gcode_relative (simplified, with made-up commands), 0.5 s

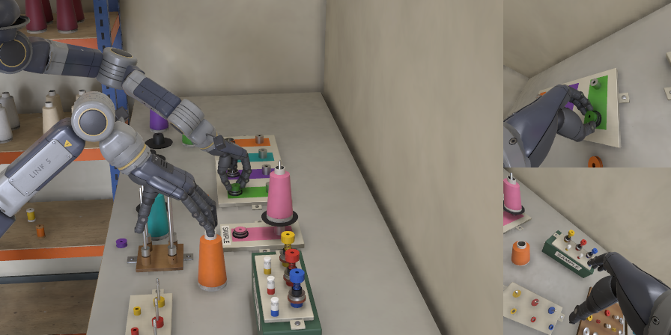R 478 -406 1087, 0 0 -100, 100 -1 0, 96, tips 15 -12 123, 21 106 124, 4 106 125, -13 107 122, -28 104 102. L 608 179 878, 3 2 -100, -87 -50 -4, 19, tips 15 -30 124, 23 -65 125, 6 -64 125, -10 -42 56, -22 -42 51. Base. Camera 530 -1515 1693, 6 91 -41, 100 -8 -1

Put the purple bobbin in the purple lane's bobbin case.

T2 G91 G1 X-0.9 Y0.4 Z7.4 A0.0 B0.0 C0.0 S28.7
T2 M100 (thumb) -0.2 8.2 0.3
T2 M100 (index) 0.2 -7.0 0.0
T2 M100 (middle) 0.0 -7.9 0.2
T2 M100 (ring) -0.3 1.8 2.7
